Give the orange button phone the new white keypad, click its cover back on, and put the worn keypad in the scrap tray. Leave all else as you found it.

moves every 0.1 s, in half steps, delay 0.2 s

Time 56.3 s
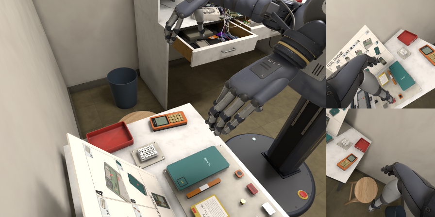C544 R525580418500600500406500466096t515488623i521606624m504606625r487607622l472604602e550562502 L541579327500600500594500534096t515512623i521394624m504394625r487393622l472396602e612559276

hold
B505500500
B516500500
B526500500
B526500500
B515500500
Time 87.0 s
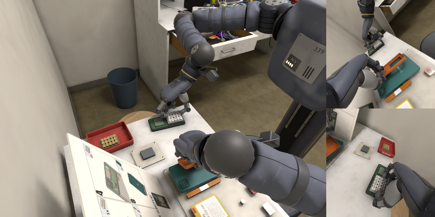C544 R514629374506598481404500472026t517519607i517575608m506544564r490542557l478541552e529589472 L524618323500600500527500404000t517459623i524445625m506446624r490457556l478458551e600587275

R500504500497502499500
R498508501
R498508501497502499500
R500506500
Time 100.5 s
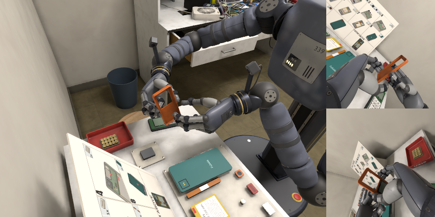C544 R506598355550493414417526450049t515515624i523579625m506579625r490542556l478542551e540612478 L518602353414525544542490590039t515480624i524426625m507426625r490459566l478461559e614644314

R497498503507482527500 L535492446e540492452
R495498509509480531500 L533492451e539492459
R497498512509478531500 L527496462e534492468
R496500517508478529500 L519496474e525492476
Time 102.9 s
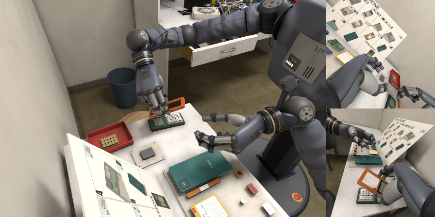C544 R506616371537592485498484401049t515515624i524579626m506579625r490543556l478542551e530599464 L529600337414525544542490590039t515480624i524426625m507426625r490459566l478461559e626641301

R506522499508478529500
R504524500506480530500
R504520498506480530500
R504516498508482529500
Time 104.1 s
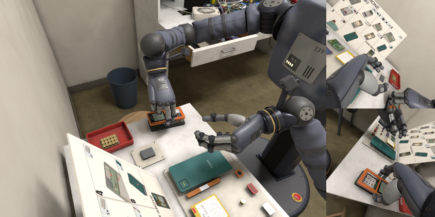C544 R507624372498600500529501404049t515515624i524579626m506579625r490543556l478542551e529597463 L529600337414525544542490590039t515480624i524426625m507426625r490459566l478461559e626641301

R502522499500500496500
R502522499
R502514499
R500510500t502515498m500492498
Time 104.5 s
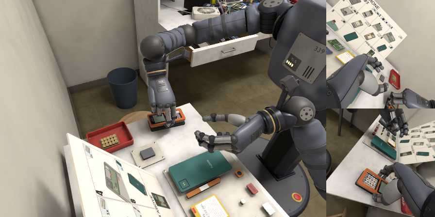C544 R507627372500600500529501404049t515515624i524579626m506579625r490543556l478542551e529599462 L529600337414525544542490590039t515480624i524426625m507426625r490459566l478461559e626641301

R500506500
R500504500
hold
hold
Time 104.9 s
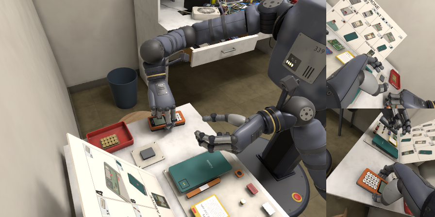C544 R507629372500600500529501404049t515515624i524579626m506578625r490543556l478542551e530600462 L529600337414525544542490590039t515480624i524426625m507426625r490459566l478461559e626641301

R500506500t501526495i499488498m500488497r500500501l501499501
R500512500t503540488i498481496m500481494
R500518500t503543486i498479496m500480494
R500522500t504544485i498479496m500479494r500500499
R501526502m499479494l500500499
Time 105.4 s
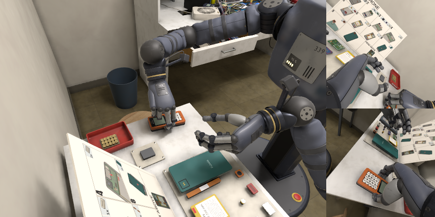C544 R507629371499600500529500404048t515515624i524578625m506578625r490543557l479541552e530600463 L529600337414525544542490590039t515480624i524426625m507426625r490459566l478461559e626641301

R501530502
R500530500
R500526500
R500516500
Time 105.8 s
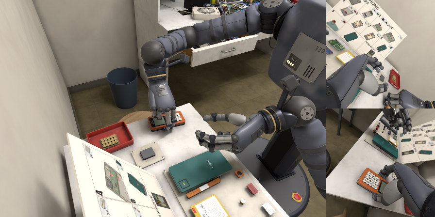C544 R507630371499600499529500404047t515515624i524578625m506578625r490543556l478541551e530601463 L530600337414525544543490590039t515480624i524426625m507426625r490459566l478461559e626641301

R500506500
R501500502e497492503
R501494502
R500492500
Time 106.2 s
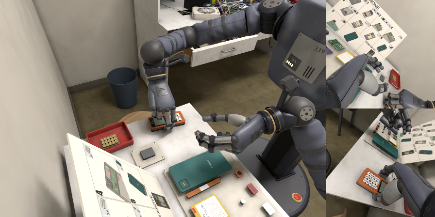C544 R507629372499600500529500404048t515515624i524578625m506578625r490543556l478541551e530600463 L529600337414525544542490590039t515480624i524426625m507426625r490459566l478461559e626641301

R500490500
hold
hold
hold
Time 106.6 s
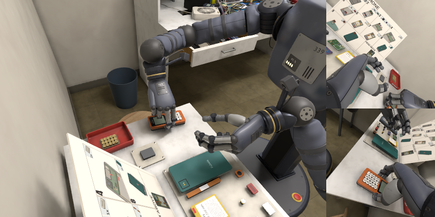C544 R507628372500600500529501404048t515516624i524579625m506578625r490543556l478541551e529599463 L529600337414525544542490590039t515480624i524426625m507426625r490459566l478461559e626641301

R500502500
R500506500
R500508500
R500506500
hold
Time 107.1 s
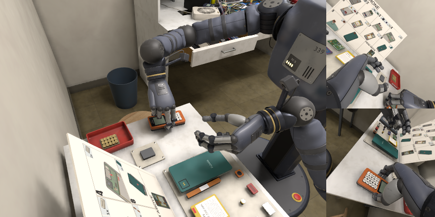C544 R507629372500600500529501404048t515516624i524579625m506578625r490543556l478541551e529599463 L529600337414525544542490590039t515480624i524426625m507426625r490459566l478461559e626641301

hold
R500500500t501523495i499488498m500488497
R500498500t501500500i500499500m500499500
Rt500499500i500502500m500501500
R500496500t500498500i500503500m500503500
Rt500498500i500504500m500504500
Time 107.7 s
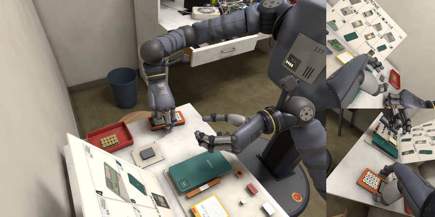C544 R507629372500600500529501404051t516513624i524579626m506579625r490543556l478541551e529599463 L529600337414525544542490590039t515480624i524426625m507426625r490459566l478461559e626641301

R502494499t500492500i500507500m500508500r500499502l500499501
R502486499t500486500i500515500m500515500r500497503l501497503
R500476500t500481500i500517500m500521500r500498506l501498505
R500462504t500482499i500514500m500518500r500499504
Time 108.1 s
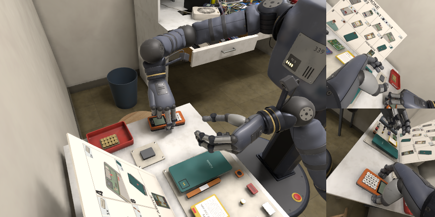C544 R507627372499600501529501404069t515505624i524589626m506589625r490541558l478540552e529599463 L529600337414525544542490590039t515480624i524426625m507426625r490459566l478461559e626641301

R502448510i500510498r500500503
R504440535r500500502l500500502
R505442561i500503499r500500502
R506448576r500500502l500500502
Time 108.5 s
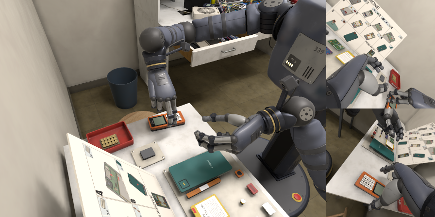C544 R507617375499600501529501404096t515488623i524602625m506606625r490540562l479539556e528594465 L529600336414525544542489590039t515480624i524426625m507426625r490459566l478461559e626641301

R506460576r500500502
R506472559r500500502l500500502
R504482540
R502492519
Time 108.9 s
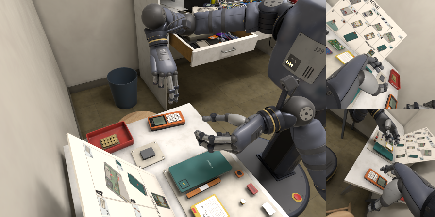C544 R508608390499600500529500404096t516488623i524606624m506606625r490540565l479539559e531591477 L529600337414525544543490590039t515480624i524426625m507426625r490459566l478461559e626641301

R501498506
hold
hold
hold
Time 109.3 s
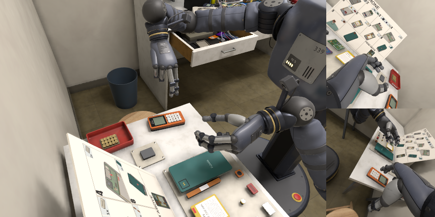C544 R509607393499600500529501404096t516488623i524606624m506606625r490540566l478539559e532591479 L529600337414525544542490590039t515480624i524426625m507426625r490459566l478461559e626641301

hold
hold
hold
hold
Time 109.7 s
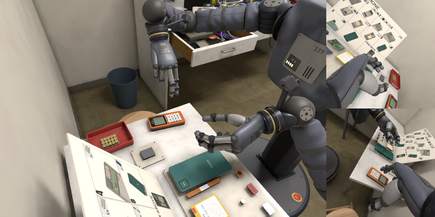C544 R509607393500600500529501404096t516488623i524606624m506606625r490540566l478539559e532591479 L529600337414525544542490590039t515480624i524426625m507426625r490459566l478461559e626641301

hold
hold
hold
hold
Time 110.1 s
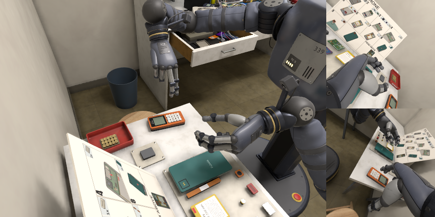C544 R509607393500600501529501404096t516488623i524606624m506606625r490540566l478539559e532591479 L529600337414525544542490590039t515480624i524426625m507426625r490459566l478461559e626641301

done
